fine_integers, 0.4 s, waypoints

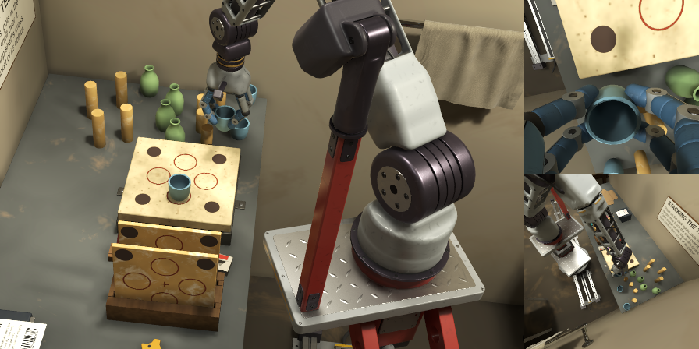R 740 181 900, 1 0 -100, 50 87 1, 22, tips 19 -18 146, 18 20 146, -18 21 146, -18 -18 146. Base. Camera -536 567 2054, 66 -26 -70, -27 -96 9
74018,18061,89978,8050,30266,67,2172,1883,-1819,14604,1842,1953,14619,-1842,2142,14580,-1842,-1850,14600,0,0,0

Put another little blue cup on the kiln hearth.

68226,29225,89221,4290,31084,59,717,1862,-786,14277,1842,336,14015,-1842,645,14092,-1842,-304,14093,-10,-2,-1
